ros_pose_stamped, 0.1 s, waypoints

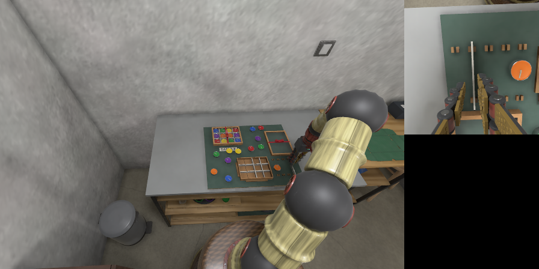R 394 -495 62, 0 1 -100, 27 96 1, 20. Base. Camera 49 161 943, 60 -20 -77, -31 -95 0
pose: {position: {x: 0.3938, y: -0.4950, z: 0.0619}, orientation: {x: 0.136, y: 0.991, z: 0.005, w: 0.001}}
gripper: {position: 0.0200}
base: {forward: 0.0000, left: 0.0000, turn_left: 0.000}

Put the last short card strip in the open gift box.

pose: {position: {x: 0.3942, y: -0.4947, z: 0.0571}, orientation: {x: 0.136, y: 0.991, z: 0.006, w: 0.001}}
base: {forward: 0.0000, left: 0.0001, turn_left: 0.000}
